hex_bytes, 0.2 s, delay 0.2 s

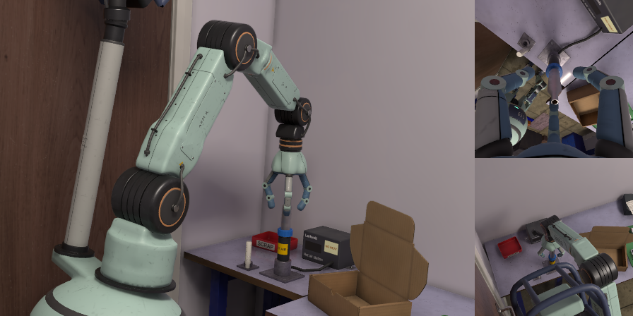R 154 446 1844, 0 100 0, 84 0 -54, 70, tips 0 -43 147, 37 21 146, -37 21 146. Base. Camera 633, 1 17 98, 100 -6 0

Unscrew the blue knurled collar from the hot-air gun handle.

7E281685D7FC7FEA749318008468027CB7E87FD8377DF7FF800800800
